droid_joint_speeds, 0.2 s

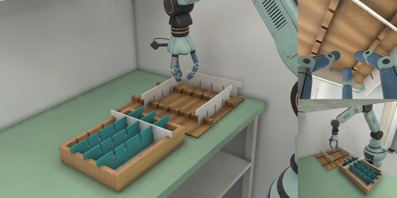R joints 19 27 90 0 55 70, 493 -187 122, -1 -5 -100, 3 -100 5, 29, tips 0 -23 146, 19 11 146, -20 11 146. Torso joints 269. Base. Camera -201 767 599, 60 -67 -43, -76 -65 -5

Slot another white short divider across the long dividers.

[0.40, 0.24, -0.40, -0.04, 0.11, -0.41, 0.79, 0.000, 0.000, 0.000, 0.000, 0.000, 0.000, 0.000, 0.000, 0.000, 0.000, 0.000, 0.000, 0.00]
